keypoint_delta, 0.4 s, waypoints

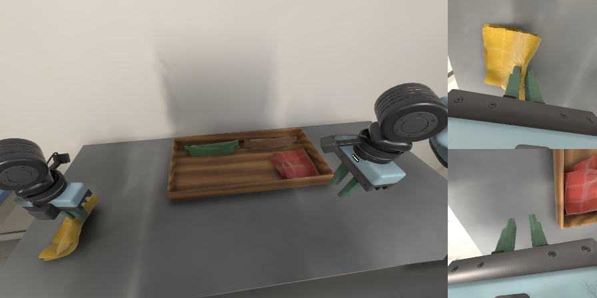R 280 350 225, -1 100 0, -12 -1 99, 24. L -380 434 191, -8 100 -1, 100 8 2, 10. Base. Head -7 45. Camera 511, 0 70 71, 100 0 0

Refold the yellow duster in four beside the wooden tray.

R500500500 L533435536497500500506501499 B500500500 E501500
